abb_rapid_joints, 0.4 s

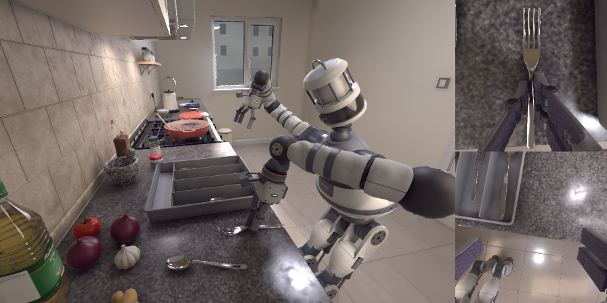R joints 161 63 90 108 -68 -106 -139, 364 -283 1090, 40 6 -91, 15 -99 0, 120. L joints 145 48 73 107 -79 -82 -127, 460 205 933, 29 -2 -96, -6 -100 0, 7. Torso joints 389. Camera 621 655 1340, -18 -91 -37, -98 20 -2
T_ROB_R: MoveAbsJ [161.4,62.9,89.7,108.1,-67.8,-106.1,-138.6], vmax, fine, tool0;
T_ROB_R: g_MoveTo 120.0;
T_ROB_L: MoveAbsJ [145.0,47.7,72.6,106.8,-79.4,-81.7,-126.6], vmax, fine, tool0;
T_ROB_L: g_MoveTo 7.1;
Set_torso [388.5];

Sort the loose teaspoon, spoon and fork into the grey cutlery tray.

T_ROB_R: MoveAbsJ [161.5,62.9,89.7,108.1,-67.8,-106.2,-138.6], vmax, fine, tool0;
T_ROB_L: MoveAbsJ [148.5,46.8,73.9,104.6,-75.7,-85.2,-128.0], vmax, fine, tool0;
T_ROB_L: g_MoveTo 6.8;
